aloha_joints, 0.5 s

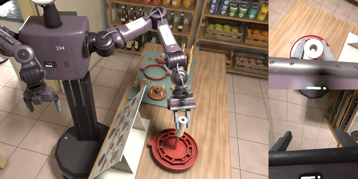R joints 152 13 -126 130 -37 36 -155, 322 -34 1097, 0 0 -100, 0 100 0, 110. L joints 61 122 -72 114 -35 7 -82, 414 576 1089, 67 8 -74, 11 -99 0, 37. Torso joints 782. Base. Camera 979 338 1856, -72 3 -70, 2 100 2
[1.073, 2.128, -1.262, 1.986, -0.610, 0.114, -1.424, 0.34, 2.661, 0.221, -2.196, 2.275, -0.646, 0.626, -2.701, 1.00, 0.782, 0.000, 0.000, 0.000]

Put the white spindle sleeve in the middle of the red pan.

[1.057, 2.035, -1.514, 1.937, -0.372, 0.022, -1.499, 0.25, 2.661, 0.221, -2.196, 2.276, -0.646, 0.626, -2.701, 1.00, 0.782, 0.000, 0.000, 0.000]
